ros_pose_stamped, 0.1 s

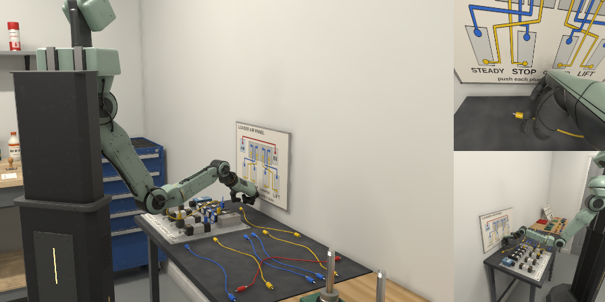R 690 -365 40, 45 17 -88, 36 -93 0, 13, tips 22 34 129, 23 79 130, 8 52 89, -14 48 80. Base. Camera -1187 -768 651, 95 24 -19, 25 -97 0
pose: {position: {x: 0.6895, y: -0.3648, z: 0.0402}, orientation: {x: -0.952, y: -0.179, z: -0.244, w: 0.046}}
gripper: {position: 0.0125}
thumb: {thumb_x: 0.0225, thumb_y: 0.0338, thumb_z: 0.1288}
index: {index_x: 0.0232, index_y: 0.0790, index_z: 0.1301}
middle: {middle_x: 0.0079, middle_y: 0.0519, middle_z: 0.0894}
ring: {ring_x: -0.0135, ring_y: 0.0485, ring_z: 0.0798}
base: {forward: 0.0000, left: 0.0000, turn_left: 0.000}

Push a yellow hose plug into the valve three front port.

pose: {position: {x: 0.6895, y: -0.3648, z: 0.0374}, orientation: {x: -0.951, y: -0.183, z: -0.244, w: 0.047}}
gripper: {position: 0.0128}
thumb: {thumb_x: 0.0225, thumb_y: 0.0337, thumb_z: 0.1288}
index: {index_x: 0.0232, index_y: 0.0794, index_z: 0.1301}
middle: {middle_x: 0.0082, middle_y: 0.0513, middle_z: 0.0887}
ring: {ring_x: -0.0135, ring_y: 0.0482, ring_z: 0.0795}
base: {forward: 0.0001, left: 0.0000, turn_left: 0.000}
